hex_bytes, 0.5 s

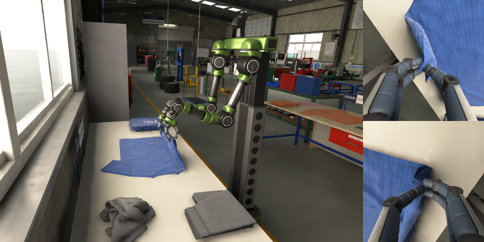R -137 676 1976, 0 100 0, 80 0 60, 0, tips 0 -5 140, 12 7 144, -12 7 144. L -38 564 1515, 20 98 6, -96 18 23, 0, tips 0 4 146, 12 -11 145, -12 -8 148. Base. Camera 746, 1 28 96, 100 -3 0

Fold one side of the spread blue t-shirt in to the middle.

79B8A3804800800800FFF8008008008008008008008008007CE748824800800800FFF8008008008008008008008008008A87DC801
